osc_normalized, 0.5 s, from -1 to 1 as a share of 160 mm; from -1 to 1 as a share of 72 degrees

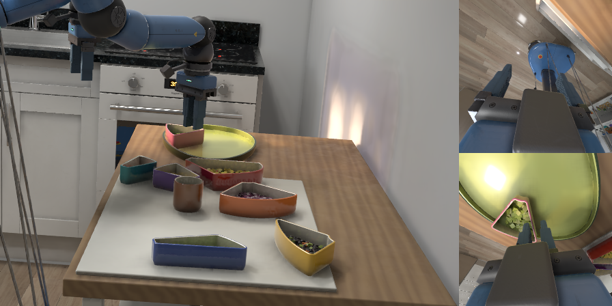R 524 12 70, 0 1 -100, 40 -92 -1, 22. L 301 235 155, 0 0 -100, 0 -100 0, 94. Base. Camera -208 -1668 505, 43 86 -27, 90 -43 8

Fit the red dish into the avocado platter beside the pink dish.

[-0.054, -0.604, 0.115, -0.006, 0.001, -0.187, 0.53, 0.000, 0.000, 0.000, 0.000, 0.000, 0.000, -1.00, 0.000, 0.000, 0.000]
